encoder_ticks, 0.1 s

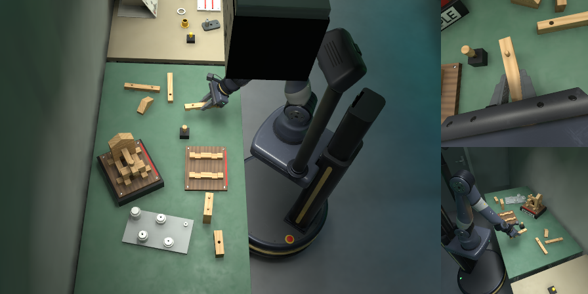R joints -14 22 126 -81 -20 -127, 414 167 75, 45 46 -77, 73 -68 2, 22. Torso joints 505. Base. Camera -203 1100 1620, 24 -45 -86, -81 -58 8
1886,2301,3480,1132,1824,602,22,505,0,0,2048

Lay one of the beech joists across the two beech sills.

1861,2263,3493,1096,1793,593,10,505,0,0,2048
